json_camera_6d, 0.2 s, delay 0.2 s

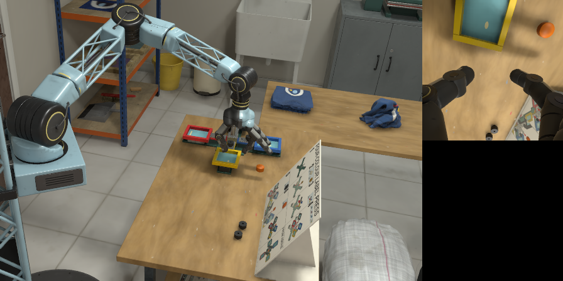R 91 27 1865, -7 85 52, 100 6 4, 52, tips 0 -39 175, 30 125 157, 0 36 178, -30 124 157. Base. Camera 1117, 7 -85 -52
{"arm": {"position": [0.091, 0.027, 1.865], "rotation": [-0.007, -0.524, 0.852, 0.997, 0.057, 0.043], "gripper": 0.052, "thumb": [0.000, -0.039, 0.175], "index": [0.030, 0.125, 0.157], "middle": [0.000, 0.036, 0.178], "ring": [-0.030, 0.124, 0.157]}, "base": [0.000, 0.000, 0.000]}

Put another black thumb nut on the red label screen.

{"arm": {"position": [0.091, 0.078, 1.796], "rotation": [-0.521, -0.472, 0.711, 0.850, -0.209, 0.484], "gripper": 0.052, "thumb": [0.000, -0.039, 0.175], "index": [0.030, 0.125, 0.157], "middle": [0.000, 0.036, 0.178], "ring": [-0.030, 0.125, 0.157]}, "base": [0.000, 0.000, 0.000]}
